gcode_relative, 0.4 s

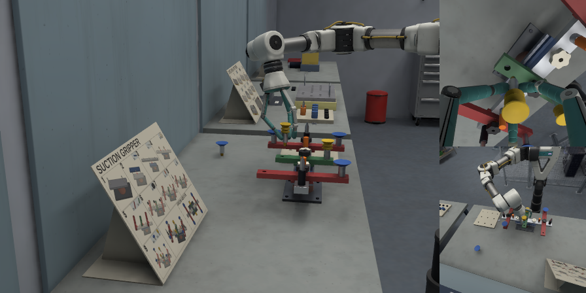R 534 -85 185, -21 20 -96, -97 -12 19, 37, tips 0 -12 199, 11 9 201, -42 25 200. Base. Camera 454 1519 603, 17 -95 -27, -98 -18 0

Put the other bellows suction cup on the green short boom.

G91 G1 X-0.1 Y0.7 Z-10.7 A0.7 B0.4 C0.5 S24.0
